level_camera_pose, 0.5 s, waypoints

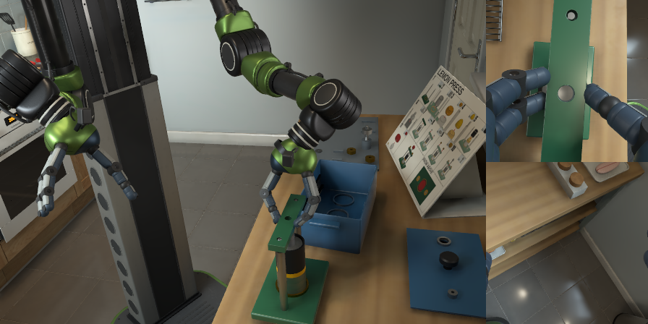R -287 374 621, 29 71 -64, -68 -32 -66, 126, tips 0 -75 146, 12 74 147, -12 74 147. L 39 512 716, -18 87 -45, -94 -1 34, 26, tips 0 21 145, 12 -22 146, -12 -22 146. Base. Camera 707, -4 47 88, 100 9 0
R428593405529571436432468434126t500500500i500500500m500500500 L510628429482587455406499534026t500500500i500500500m500500500 B500500500

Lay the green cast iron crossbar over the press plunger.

L510631429482587454406498534013t500481493i500517494m500517494
